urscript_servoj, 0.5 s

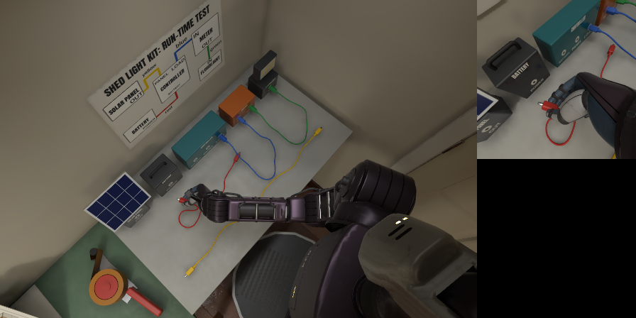R joints 0 6 -23 96 -17 -67 132, 466 -87 72, 59 46 -66, 13 -86 -49, 9, tips 12 26 105, 19 47 106, 5 49 104, -9 36 47, -18 35 43. Torso joints 879. Base. Camera 227 45 1075, 14 -30 -94, -91 -41 0
servoj([0.0086, 0.1102, -0.4061, 1.6723, -0.2941, -1.1733, 2.2997])
rq_move(226)
set_thumb([0.012, 0.026, 0.105])
set_index([0.019, 0.047, 0.106])
set_middle([0.005, 0.049, 0.104])
set_ring([-0.009, 0.036, 0.047])
set_little([-0.018, 0.035, 0.043])
set_torso([0.879])
set_base([0.000, 0.000, 0.0000])

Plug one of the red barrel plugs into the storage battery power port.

servoj([0.1195, 0.1549, -0.3561, 1.5457, 0.0287, -1.2311, 2.4283])
rq_move(255)
set_thumb([0.015, 0.043, 0.099])
set_index([0.018, 0.038, 0.102])
set_middle([0.005, 0.043, 0.102])
